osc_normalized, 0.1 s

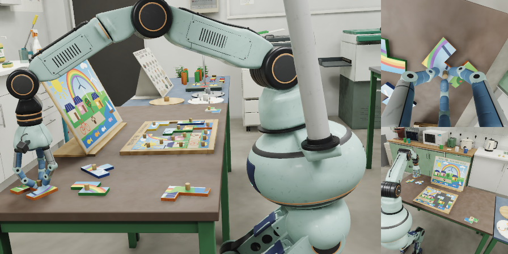R 590 222 27, 1 0 -100, 95 -31 1, 23, tips 0 -20 146, 17 10 147, -17 9 146. Base. Camera 96 1158 402, 10 -96 -26, -99 -9 -6

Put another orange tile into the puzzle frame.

[0.000, 0.000, 0.000, 0.000, 0.000, 0.000, 0.79, 0.000, 0.013, 0.000, -0.012, -0.009, 0.000, 0.013, -0.006, 0.000, 0.000, 0.000, 0.000]
